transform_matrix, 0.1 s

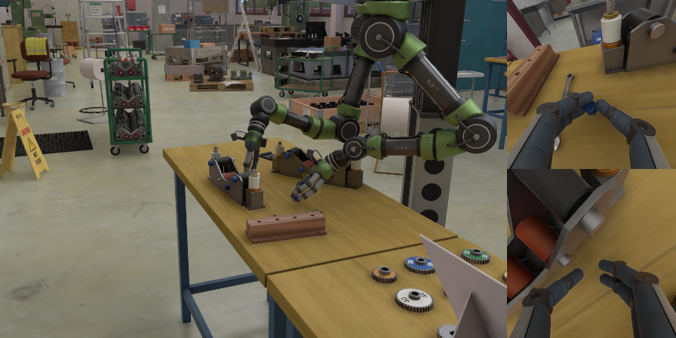R 499 70 44, 16 5 -99, -8 -99 -6, 22, tips 0 -20 146, 12 19 146, -12 19 147. L 313 260 41, 66 52 -55, 44 -85 -27, 8, tips 0 14 145, 12 -6 146, -12 -16 147. Base. Camera 234 1744 595, 14 -94 -30, -99 -15 0
right matrix: 0.983 -0.083 0.164 0.499 -0.092 -0.995 0.047 0.070 0.159 -0.061 -0.985 0.044; gripper: 0.022; thumb: 0.000 -0.020 0.146; index: 0.012 0.019 0.146; middle: -0.012 0.019 0.147
left matrix: 0.608 0.441 0.660 0.313 0.060 -0.854 0.516 0.260 0.791 -0.274 -0.546 0.041; gripper: 0.008; thumb: 0.000 0.014 0.145; index: 0.012 -0.006 0.146; middle: -0.012 -0.016 0.147
base: 0.000 0.000 0.000

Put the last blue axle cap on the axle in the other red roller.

right matrix: 0.983 -0.083 0.164 0.499 -0.092 -0.995 0.048 0.069 0.159 -0.062 -0.985 0.044
left matrix: 0.591 0.435 0.679 0.356 0.099 -0.875 0.474 0.243 0.801 -0.213 -0.560 0.084; gripper: 0.000; thumb: 0.000 0.006 0.142; index: 0.012 -0.003 0.144; middle: -0.012 -0.007 0.145
